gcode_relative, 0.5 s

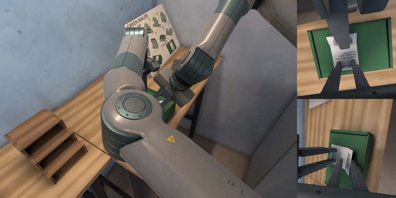R 616 -99 102, 53 -3 -85, -85 5 -53, 22. L 691 -107 83, 0 0 -100, 5 100 0, 30. Base. Camera 353 309 574, 43 -60 -67, -83 -56 -3

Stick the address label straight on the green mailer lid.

T1 G91 G1 X-11.6 Y0.2 Z2.5
